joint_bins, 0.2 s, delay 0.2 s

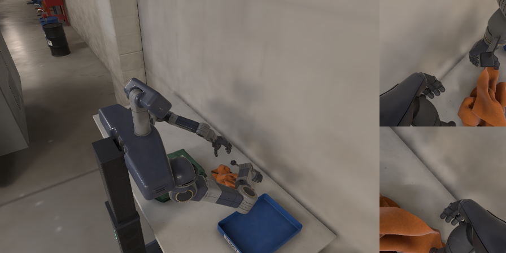R joints 17 61 -95 52 44 -38 41, 639 -66 36, 0 0 -100, 97 25 0, 61, tips 15 9 125, 21 85 126, 4 85 125, -13 85 122, -27 88 109. L joints 42 72 -98 97 38 -58 56, 551 116 178, 7 -1 -100, -97 21 -7, 61, tips 15 -9 124, 21 -85 125, 5 -85 125, -12 -86 122, -28 -88 109. Torso joints 669. Base. Camera -221 -783 1231, 42 69 -59, 85 -52 -1

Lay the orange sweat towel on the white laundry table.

128 127 128 127 128 129 128 162 128 128 128 128 128 128 128 128 128 128 128 128 128 128 128 128 128 128 128 128 128 128 164 128 128 128 128 128 128 128 128 128 128 128 128 128 128 128 128 128 128 128
